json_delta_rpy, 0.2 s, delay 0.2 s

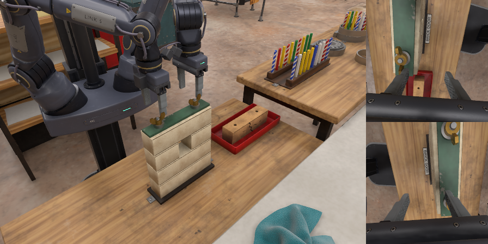R 443 71 309, 0 0 -100, 99 15 0, 70. L 420 209 308, -1 -1 -100, -99 -15 1, 70. Base. Camera 1056 -184 734, -70 39 -60, 52 85 -5

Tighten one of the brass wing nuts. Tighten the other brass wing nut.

{"right": {"position": {"x": 8.2, "y": -20.3, "z": 0.2}, "grip": 0.64}, "left": {"position": {"x": 8.1, "y": -20.0, "z": -0.5}, "grip": 0.64}, "base": {"forward": -0.3, "left": -0.1, "turn_left": 0.0}}
